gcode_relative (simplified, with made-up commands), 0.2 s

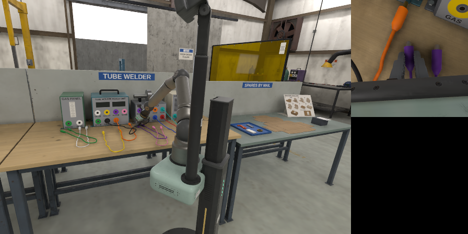R 608 -279 16, 56 -7 -82, -13 -99 0, 16. Base. Camera -348 832 530, 46 -84 -28, -87 -49 5

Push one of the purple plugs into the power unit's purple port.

G91 G1 X-1.8 Y1.4 Z13.5 A0.0 B0.0 C0.0 S0.1
